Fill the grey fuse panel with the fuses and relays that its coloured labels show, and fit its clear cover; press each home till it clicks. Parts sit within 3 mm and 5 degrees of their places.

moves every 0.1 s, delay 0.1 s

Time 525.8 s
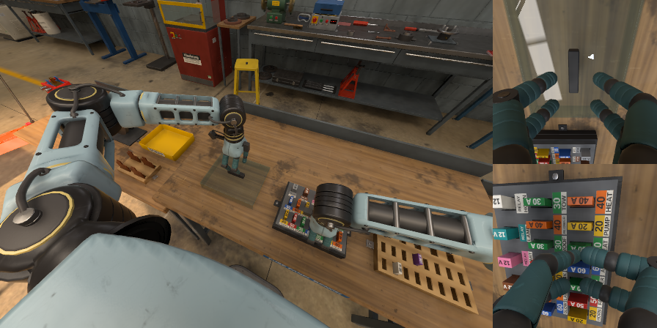C553 R555633288527596511461522410000t501500632i519513606m481512606r481488605e607564248 L492624339500600500542500591038t519527631i519473631m481473631r481527631e418557321

R488503503
R496511500
R501516499
R501515498
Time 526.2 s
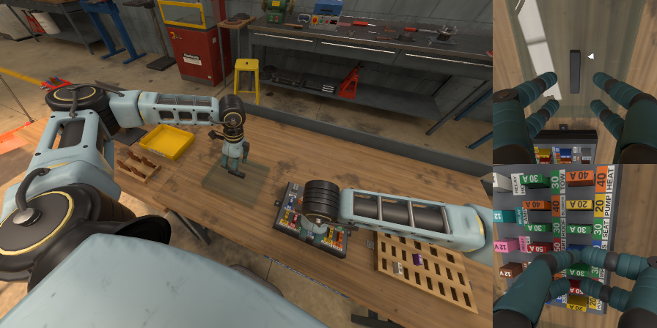C553 R553635290528595512461523411000t501501632i519513606m481512606r481488605e605565251 L492624339501600500542500591038t519527631i519473631m481473631r481527631e419557321

R501512498
R501504498
R500496500t500501500
R489494505
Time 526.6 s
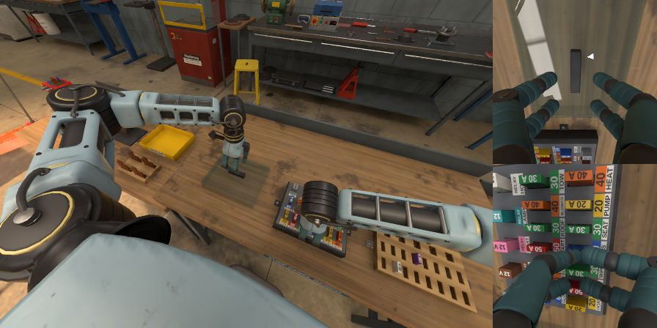C553 R553635290528595512461522411000t501501632i519513606m481512606r481488605e605565251 L492624339500600500542500591038t519527631i519473631m481473631r481527631e419557321

R479493508
R479497506
R487503503t500499500
R496511500
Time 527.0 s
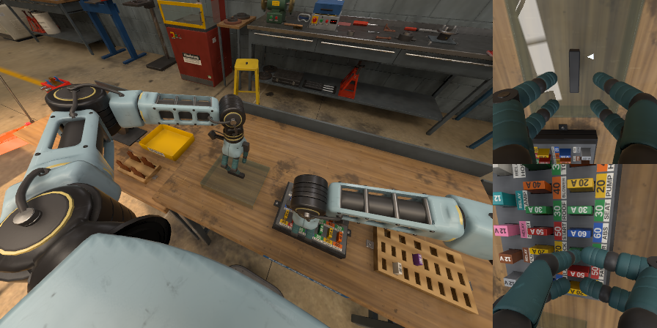C553 R546634292527595511461522411000t501501632i519513606m481512606r481488605e600565255 L492624339501600500542500591038t519527631i519473631m481473631r481527631e419557321

R501516499
R501514498
R501512498t500501500
R502504498
